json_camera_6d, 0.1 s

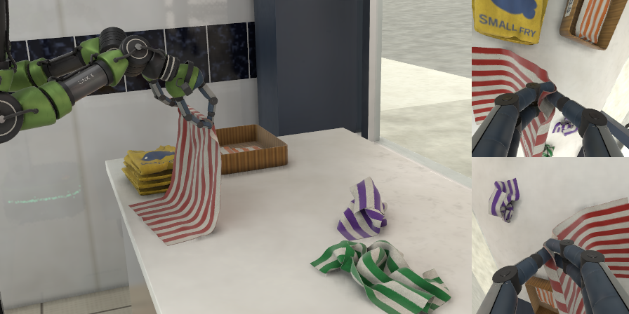R -70 -88 1447, 46 80 39, -85 52 -5, 0, tips 0 -5 146, 12 3 146, -12 6 147. L -169 -159 1689, 44 78 45, 76 -59 27, 0, tips 0 3 145, 12 -4 146, -12 -4 148. Base. Camera 644, -5 -95 -30
{"right": {"position": [-0.070, -0.088, 1.447], "rotation": [0.242, 0.309, -0.920, -0.853, 0.520, -0.050], "gripper": 0.000, "thumb": [0.000, -0.005, 0.146], "index": [0.012, 0.003, 0.146], "middle": [-0.012, 0.006, 0.147]}, "left": {"position": [-0.169, -0.159, 1.689], "rotation": [-0.472, -0.222, 0.853, 0.763, -0.587, 0.270], "gripper": 0.000, "thumb": [0.000, 0.003, 0.145], "index": [0.012, -0.004, 0.146], "middle": [-0.012, -0.004, 0.148]}, "base": [0.000, 0.000, 0.000]}

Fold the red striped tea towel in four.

{"right": {"position": [-0.071, -0.087, 1.447], "rotation": [0.242, 0.309, -0.920, -0.852, 0.521, -0.050], "gripper": 0.000, "thumb": [0.000, 0.020, 0.130], "index": [0.012, -0.016, 0.136], "middle": [-0.012, -0.015, 0.136]}, "left": {"position": [-0.169, -0.158, 1.689], "rotation": [-0.472, -0.221, 0.853, 0.762, -0.588, 0.269], "gripper": 0.000, "thumb": [0.000, -0.022, 0.130], "index": [0.012, 0.014, 0.137], "middle": [-0.012, 0.018, 0.136]}, "base": [0.000, 0.000, 0.000]}
